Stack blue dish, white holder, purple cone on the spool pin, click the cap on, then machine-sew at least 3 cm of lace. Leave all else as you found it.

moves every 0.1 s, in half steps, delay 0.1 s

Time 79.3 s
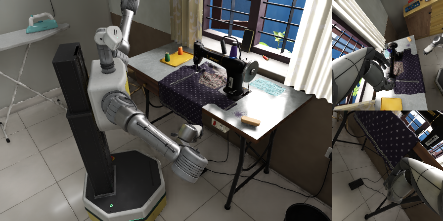C537 R527748509515598513538482591000t523548587i519551634m506547580r489544571e508670398 L500576619491600503408490537050t513482634i526417635m507416635r489457571e439594655

hold
hold
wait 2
R498498500500502500500 L497498495
hold
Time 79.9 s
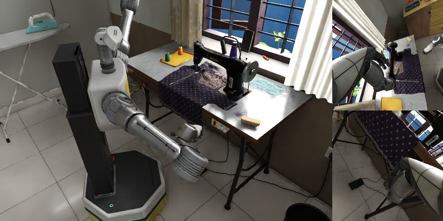C537 R527747509515598512538483591000t523548587i519551634m506547580r489544571e508670398 L500576618491600504408490537050t513482634i526417635m507416635r489457571e438593654

R498498500500500500500
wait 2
R500500500
R500502500 L496500499
R498508500e502508501 L498506499e502508500
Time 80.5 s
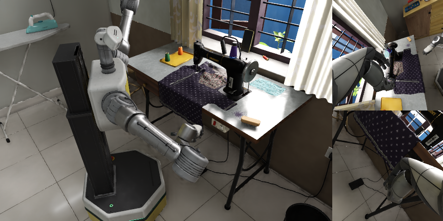C537 R527747509515598512538483591000t523548587i519551634m506547580r489544571e508670398 L500576618491600504408490538050t513482634i526417635m507416635r489457571e439593654

R498516500e502518501 L498516499e504518499
R500524498e500526500 L498526499e504528499
R500532498e500534500 L498532499e504534499
R498540500e500542502 L498540499e502540500
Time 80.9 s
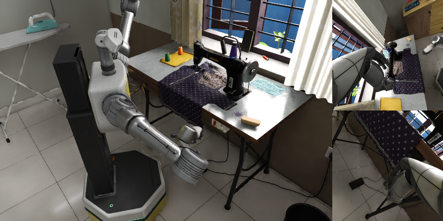C537 R527752509515598512538483591000t523548587i519551634m506547580r489544571e508676398 L500581618491600504408490538050t513482634i526417635m507416635r489457571e439599654

R498548500e500548502 L498548499e500546502
R500550500e500550502 L498550500e499548504
R500544500e500546502 L498544500e500544502
R498542499e500544500 L498542499e502542500
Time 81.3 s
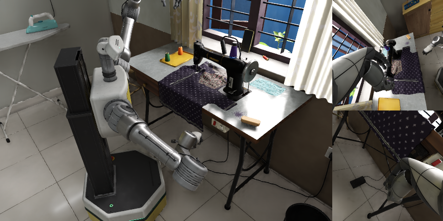C537 R527763509515598512538483591000t523548587i519551634m506547580r489544571e508686399 L500591618491600504408490538050t513482634i526417635m507416635r489457571e438609655

R498542499e500542500 L498540499e504542499
R500540500e500542502 L498540499e504542499
R500538500e502540501 L498538499e503540497
R498542500e500544502 L498542499e502544500
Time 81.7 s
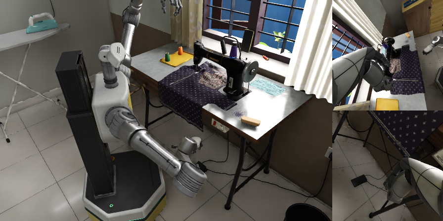C537 R527771509515598512538483591000t523548587i519551634m506547580r489544571e508693399 L500599618491600504408490538050t513482634i526417635m507416635r489457571e438616655

R498540500e500544500 L498540499e502542500
R500538500e500540500 L498538500e504540499
R500536498e500538500 L498536499e503538497
R498540499e500540502 L498540499e502542500
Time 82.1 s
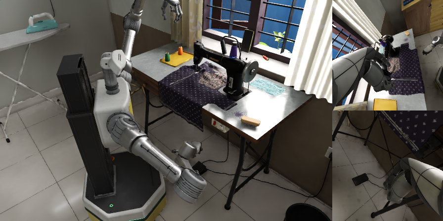C537 R527780509515598512538483591000t523548587i519551634m506547580r489544571e508702399 L500608618491600504408490538050t513482634i526417635m507416635r489457571e438625655

R498540500e502542501 L498540499e502542500
R500542500e500544502 L498542500e502542500
R500540500e500542500 L498540499e504542499
R500540498e500542502 L498540499e504542499
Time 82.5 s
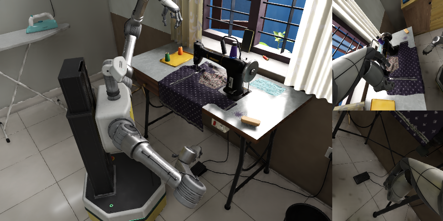C537 R527790509515598512538483591000t523548587i519551634m506547580r489544571e508714399 L500619618491600504408490538050t513482634i526417635m507416635r489457571e438636655

R498540499e500542502 L498540499e502542500
R498542500e500542502 L498540499e502542500
R500540500e500542502 L498540499e502542500
R500540500e500542500 L498540500e502542500
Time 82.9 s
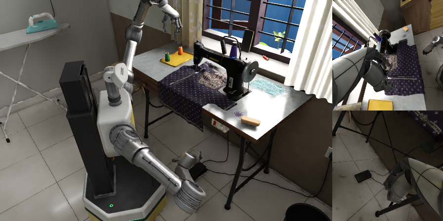C537 R527799509515598512538483591000t523548587i519551634m506547580r489544571e508723399 L500628618491600504408490538050t513482634i526417635m507416635r489457571e438645655

R498538500e500540500 L498538500e503540497
R498540500e500542502 L498540499e504542499
R500540498e500542500 L498540499e502542500
R500542500e500542500 L498540500e502542500
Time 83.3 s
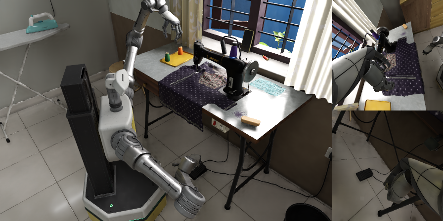C537 R527807509515598512538483591000t523548587i519551634m506547580r489544571e508729399 L500636618491600504408490538050t513482634i526417635m507416635r489457571e438652655

R500540500e500542502 L498540499e502540500
R500536500e500538502 L498538499e504538499
R498530499e502534500 L498530499e505536495
R498524500e502528500 L498524500e506530492
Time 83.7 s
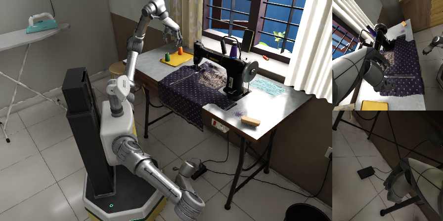C537 R527816509515598512538483591000t523548587i519551634m506547580r489544571e508738399 L500645618491600504408490538050t513482634i526417635m507416635r489457571e438661655

R500516500 L498514499e505520495
L498506499
hold
hold
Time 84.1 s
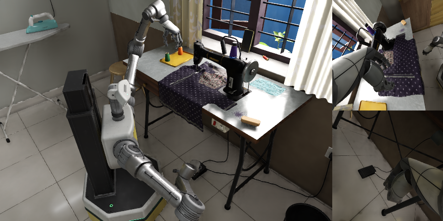C537 R527820509515598512538483591000t523548587i519551634m506547580r489544571e508742398 L500648618491600504408490538050t513482634i526417635m507416635r489457571e439665654

hold
hold
R504512517
R509528539
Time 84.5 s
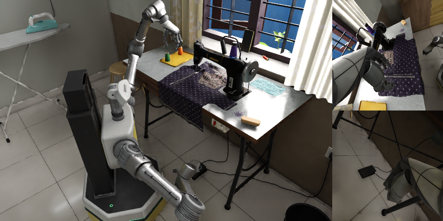C537 R527821511515598512538483591000t523548587i519551634m506547580r489544571e509743400 L500648618491600504408490538050t513482634i526417635m507416635r489457571e439665654

R516544558
R519552571
R522558581e538564579
R524560583e533562585
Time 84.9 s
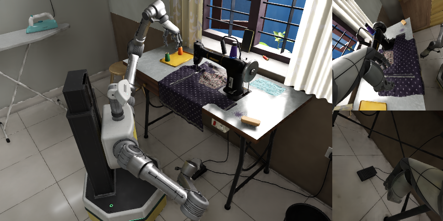C537 R532832525515598512538483591000t523548587i519551634m506547580r489544571e517756414 L500648618491600504408490538050t513482634i526417635m507416635r489457571e439665654

R524560583e525562585
R522558583e518560584
R522558583e512558584
R522560583e504558585
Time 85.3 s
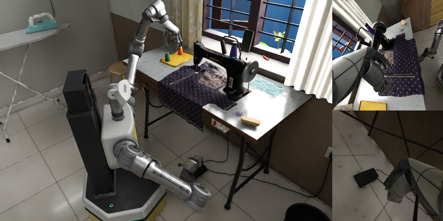C537 R536843541515598512538483591000t523548587i519551634m506547580r489544571e521765428 L500648618491600504408490538050t513482634i526417635m507416635r489457571e439665654

R524560583e499556587
R524558583e495554588
R522560583e489554589
R522560583e482552593
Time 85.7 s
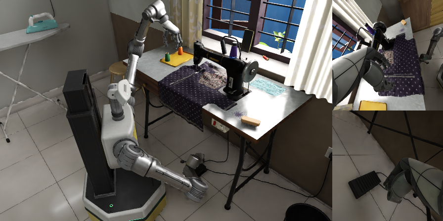C537 R541857559515598512538483591000t523548587i519551634m506547580r489544571e521776447 L500648618491600504408490538050t513482634i526417635m507416635r489457571e439665654

R523562579e474550595
R522566575e466552595
R517576560e453558586
R513582544e442562576
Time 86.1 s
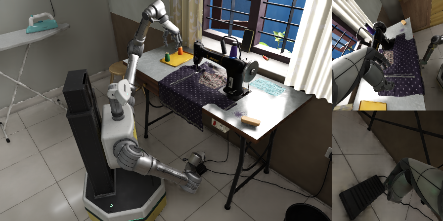C537 R545871576515598512538483591000t523548587i519551634m506547580r489544571e516786467 L500648618491600504408490538050t513482634i526417635m507416635r489457571e439665654

R508574525e439558562
R505562511e443548547
R503550503e449538537
R500542498e456532531
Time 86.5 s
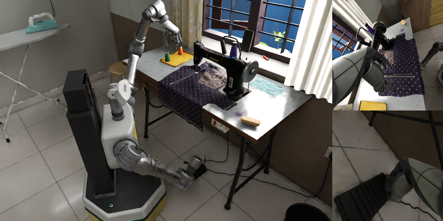C537 R547886582515598512538483591000t522548587i519550634m506547580r489544571e505797481 L500648618491600504408490538050t513482634i526417635m507416635r489457571e439665654

R497530497e468522520
R497518497i500502501e484514510
R497512497e491508506
Re493506506
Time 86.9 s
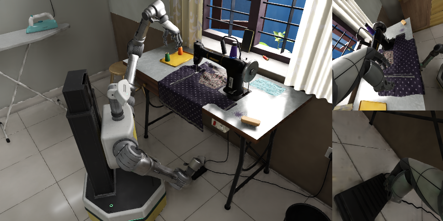C537 R548889582515598513538482591000t522548587i519551634m506547580r489544571e500800484 L500648618491600504408490538050t513482634i526417635m507416635r489457571e439665654

hold
hold
hold
hold
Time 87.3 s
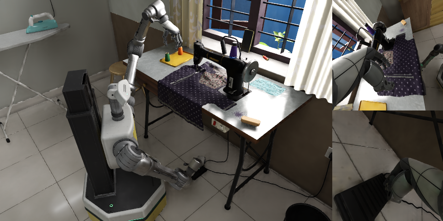C537 R548889582516598513538482591000t523548587i519552634m506547580r489544571e500801484 L500648618491600504408490538050t513482634i526417635m507416635r489457571e439665654

hold
hold
hold
hold
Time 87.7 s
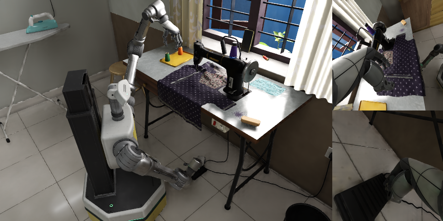C537 R548889582516598513538482591000t523548587i519552634m506547580r489544571e500801484 L500648618491600504408490538050t513482634i526417635m507416635r489457571e439665654

hold
hold
hold
hold
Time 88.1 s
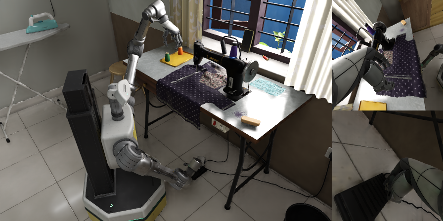C537 R548889582516598513538482591000t523548587i519552634m506547580r489544571e500801484 L500648618491600504408490538050t513482634i526417635m507416635r489457571e439665654

hold
Ri499502501
hold
hold
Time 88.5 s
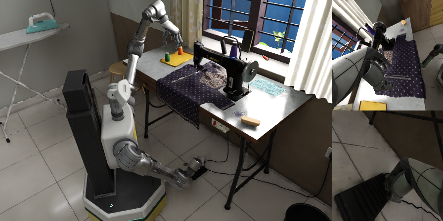C537 R548889582516598513538482591000t523548587i519551634m506547580r489544571e500801484 L500648618491600504408490538050t513482634i526417635m507416635r489457571e439665654

hold
hold
hold
hold
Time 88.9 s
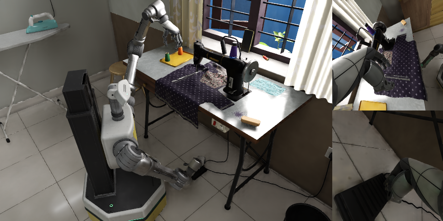C537 R548889582516598513538482591000t523548587i519551634m506547580r489544571e500801484 L500648618491600504408490538050t513482634i526417635m507416635r489457571e439665654

hold
R496484493i499503501
R495456489
R492432477500498498500
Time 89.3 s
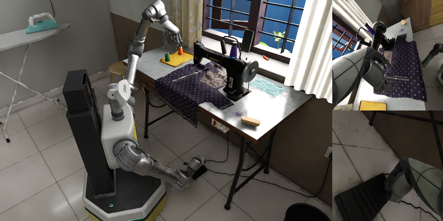C537 R547886581516598513538482591000t523548587i519552635m506547580r489544571e502800482 L500648618491600504408490538050t513482634i526417635m507416635r489457571e439665654

R493414465501496494500e559450422
R490406451506494490500i500499500e550452408
R487410437507490488500e533460397
R487414429507486486500i500498499e517466393
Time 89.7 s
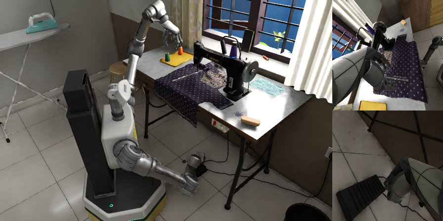C537 R545866571522596517533477592000t523548587i518553635m506547580r489544571e514789460 L500648618491600504408490538050t513482634i526417635m507416635r489457571e439665654

R486416427508486484500i500499500e509466395
R486414427508486484500e504464398
R486416427508486484500e497464402
R486416427508488484500e491462403
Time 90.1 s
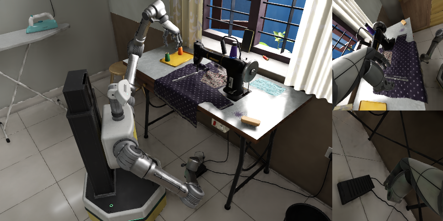C537 R543850558530592524521469593000t523548587i519552635m506547580r489544571e516783444 L500648618491600504408490538050t513482634i526417635m507416635r489457571e439665654

R487416429508488484500
R486416427508486484500
R486416427508486484500
R486416427509486485500
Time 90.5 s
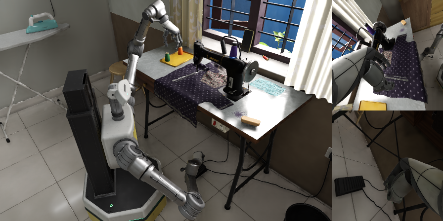C537 R541832543539586532509462592000t523548587i519552635m506547580r489544571e513775423 L500648618491600504408490538050t513482634i526417635m507416635r489457571e439665654

R487414429508486484500
R487414431510486483500
R488412433510486483500
R491408436510486481500
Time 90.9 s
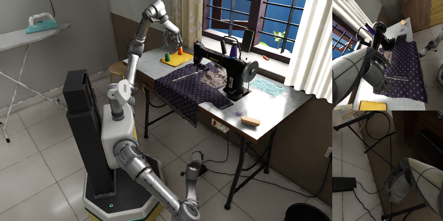C537 R539811528546577543493455589000t523548587i519552635m506547580r489544571e502765401 L500648618491600504408490538050t513482634i526417635m507416635r489457571e439665654

R495406444510486481500
R498402449510484481500
R500400457509484479500
R502398465509484479500
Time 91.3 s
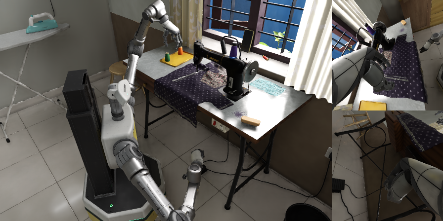C537 R539791517551567554477451584000t523548587i519552635m506547580r489544571e491759389 L500648618491600504408490538050t513482634i526417635m507416635r489457571e439665654

R505396470511484479500
R507394478511484479500
R508392484511484479500e492496494
R512392491511484479500
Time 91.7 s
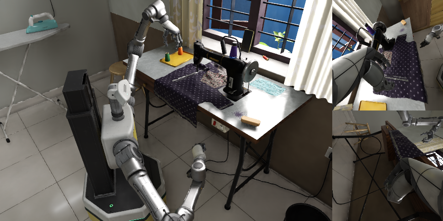C537 R541768513553555564460449576000t523548587i519552635m506547580r489544571e487756385 L500648618491600504408490538050t513482634i526417635m507416635r489457571e439665654

R515394494511484479500
R516392496511484477500
R514394499511484479500
R516396498511484479500
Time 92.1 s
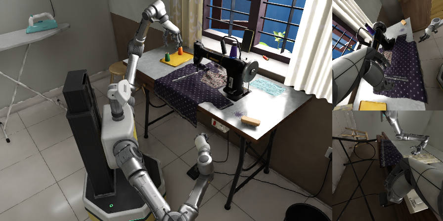C537 R544747512553543573445451568000t523548587i519552635m506547580r489544571e490754386 L500648618491600504408490538050t513482634i526417635m507416635r489457571e439665654

R516400498511484479500
R522422505508488484500
R526448512506492490500
R524476515504496493500
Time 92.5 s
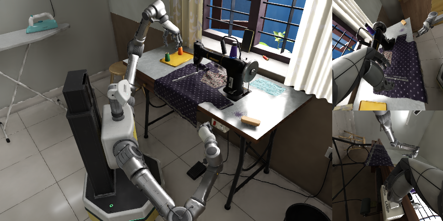C537 R548728513550531581433455558000t523548587i519552635m506547580r489544571e497751390 L500648618491600504408490538050t513482634i526417635m507416635r489457571e439665654

R520498514
R515508513
R513508511
R513506509
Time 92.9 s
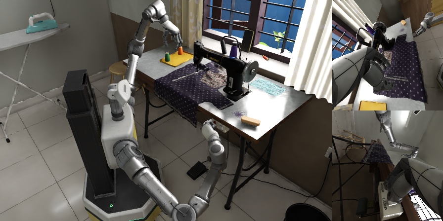C537 R552728516549529582431455557000t523548587i519551634m506547580r489544571e502752395 L500648618491600504408490538050t513482634i526417635m507416635r489457571e439665654

hold
hold
R490502492
R468502477
R441500459
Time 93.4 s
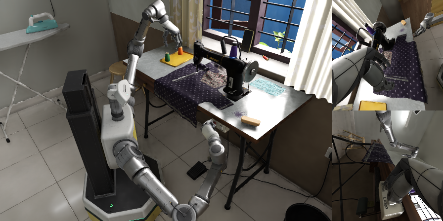C537 R551728515549529582431455557000t523548587i519551634m506547580r489544571e501753394 L500648618491600504408490538050t513482634i526417635m507416635r489457571e439665654

R429498447
R440498455
R457500469
R478500485
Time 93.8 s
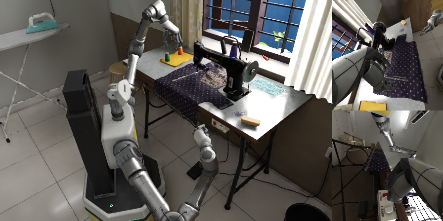C537 R538728505550528582431456557000t523548587i519552634m506547580r489544571e486752383 L500648618491600504408490538050t513482634i526417635m507416635r489457571e439665654

hold
hold
hold
hold
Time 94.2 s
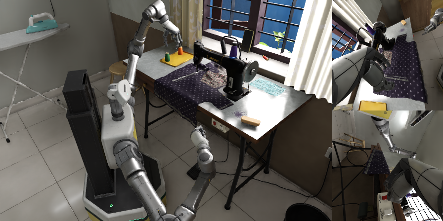C537 R536728504549529582431455557000t523548587i519552634m506547580r489544571e485752383 L500648618491600504408490538050t513482634i526417635m507416635r489457571e439665654

hold
hold
hold
hold
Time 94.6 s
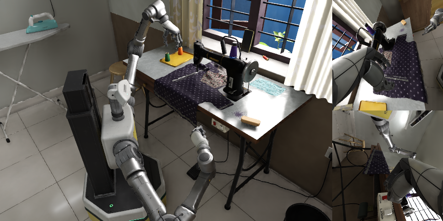C537 R536728504549529582431455557000t523548587i519552634m506547580r489544571e485752383 L500648618491600504408490538050t513482634i526417635m507416635r489457571e439665654

hold
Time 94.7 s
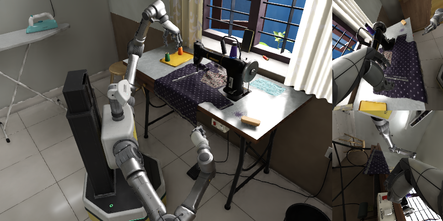C537 R536728504549529582431455557000t523548587i519552634m506547580r489544571e485752383 L500648618491600504408490538050t513482634i526417635m507416635r489457571e439665654

hold
hold
hold
hold
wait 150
done
